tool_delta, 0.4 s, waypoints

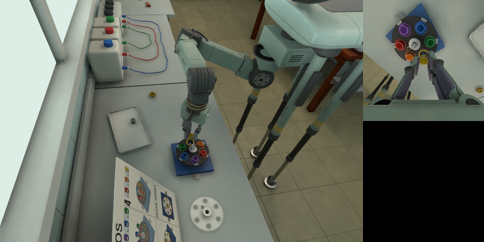R 73 617 490, -1 100 0, -91 -1 42, 19. Base. Camera 1541, 4 75 66, 100 -6 0

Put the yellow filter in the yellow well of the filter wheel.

R500499508501500500496 B499500500
